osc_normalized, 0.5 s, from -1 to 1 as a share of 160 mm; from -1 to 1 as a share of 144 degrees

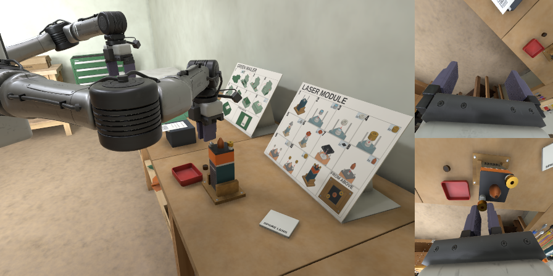R 411 -499 192, 0 0 -100, -24 -97 0, 16. L 441 -80 330, 0 0 -100, 0 -100 0, 94. Base. Camera -128 -963 495, 69 60 -40, 63 -77 -6

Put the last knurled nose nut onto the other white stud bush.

[0.000, 0.000, -0.054, 0.000, 0.000, 0.000, 0.81, 0.000, 0.000, 0.000, 0.000, 0.000, 0.000, -1.00, 0.000, 0.000, 0.000]
